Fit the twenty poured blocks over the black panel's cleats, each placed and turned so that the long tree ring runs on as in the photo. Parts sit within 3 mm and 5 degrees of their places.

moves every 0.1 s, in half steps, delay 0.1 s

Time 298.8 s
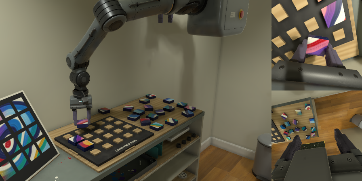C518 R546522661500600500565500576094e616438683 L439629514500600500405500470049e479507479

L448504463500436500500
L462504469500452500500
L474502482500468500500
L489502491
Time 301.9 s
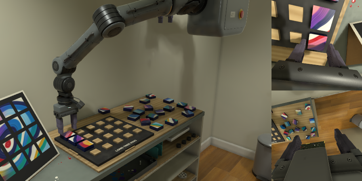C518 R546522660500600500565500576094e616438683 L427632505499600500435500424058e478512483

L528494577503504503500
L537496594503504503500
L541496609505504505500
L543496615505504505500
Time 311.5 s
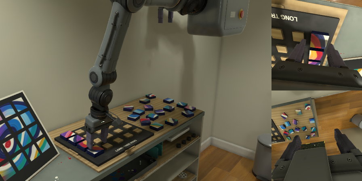C518 R546522660500600500565500576094e616438683 L464631475488599512430500429058e496491458

L524496599495560497500
L526496615495570497500
L528496621495574497500
L528498623496576499500
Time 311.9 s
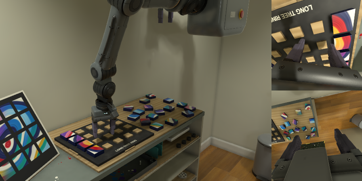C518 R546522661500600500565500576094e616438683 L469630496495599513406500466064e494494460

L526498622496576499500
L526498622496574499500e458548551
L525500620496574501500
L524502622497576503500
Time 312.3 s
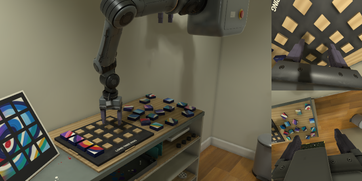C518 R546522660500600500565500576094e616438683 L476630523503599510403500523064e487504468

L529506619494574502500
L525506620495574504500
L523508620497574503500
L525510620497574503500e467540619
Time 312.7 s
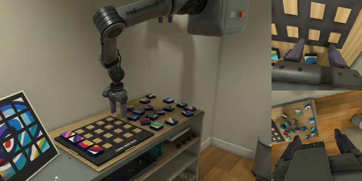C518 R546522661500600500565500576094e616438683 L481630550504600505432500573064e477516487

L526510622497574505500e474534628
L524512622499574504500e484530629
L524512614499572504500e495524624
L521510604499564504500e504516611
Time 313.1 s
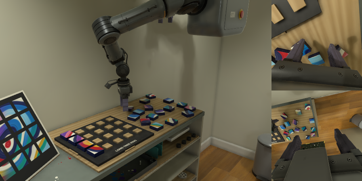C518 R546522661500600500565500576094e616438682 L487633577503600501483500599064e471524515

L518508584501552504500e509510591
L512508559501538502500
L505504534501520502500
hold
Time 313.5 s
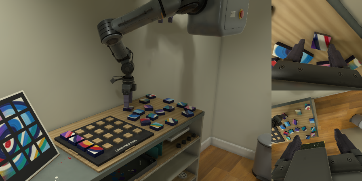C518 R546522661500600500565500576094e616438683 L490635596501600500524500597064e473526535

L501500502500502500500
hold
L500500500
L499510498
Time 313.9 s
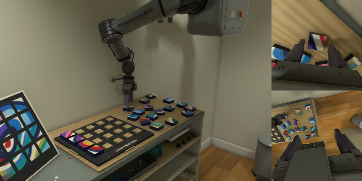C518 R546522661500600500565500576094e616438683 L491635597500600500528500596064e473527537

L499528496
L501534498
L502528499
L500518500
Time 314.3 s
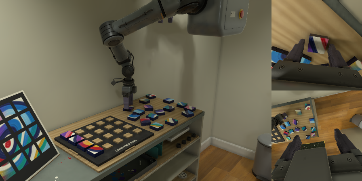C518 R546522661500600500565500576094e616438683 L490639597500600499528501596064e474529538

hold
hold
L500498500502500499476
L500500500
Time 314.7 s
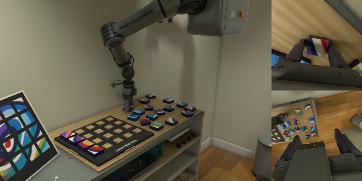C518 R546522661500600500565500576094e616438683 L491642597500600500528500596064e475530538

hold
hold
hold
hold
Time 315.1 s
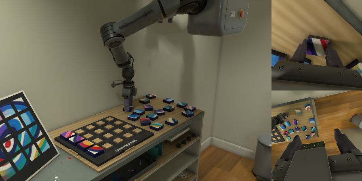C518 R546522661500600500565500576094e616438683 L491642597500600500528500596049e475530538

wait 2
L500476500
L498452499
L487456485500494500500
L478470465498486501500
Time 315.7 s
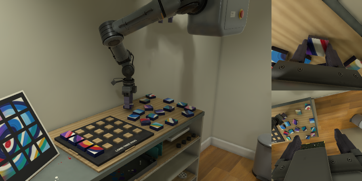C518 R546522661500600500565500576094e616438683 L490637597500600501528499596049e473528536

L463474444498478501500
L450472427500470500500
L442474411500464500500
L436480404500460500500e496466404
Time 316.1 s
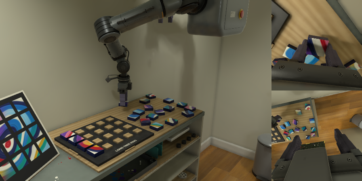C518 R546522661500600500565500576094e616438683 L483630585500600500511500599049e470523523

L434488400500460500500e503468408
L434492400500460500500e509470414
L434496400500460500500
L432498401500460500500
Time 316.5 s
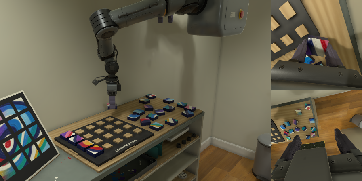C518 R546522661500600500565500576094e616438683 L470627566500600500485500599049e471516502

L432502401500460500500
L433504403500460500500
L433508403500460500500
L435510402500460500500
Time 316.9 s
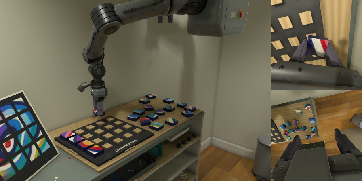C518 R546522661500600500565500576094e616438683 L453627542500600500452500588049e475511488

L439510409500464500500
L446508420500468500500
L461508442501476502500
L475504461499484502500
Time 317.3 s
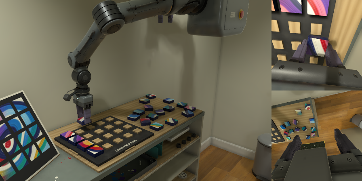C518 R546522660500600500565500576094e616438683 L441629523501600500431500573049e478510482

L489502482
hold
hold
L500500500
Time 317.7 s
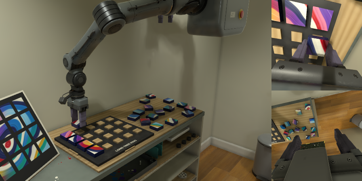C518 R546522661500600500565500576094e616438683 L437630516500600500424500565049e479510481

L498504501
L500520500
L502536501e491514521
L502536501
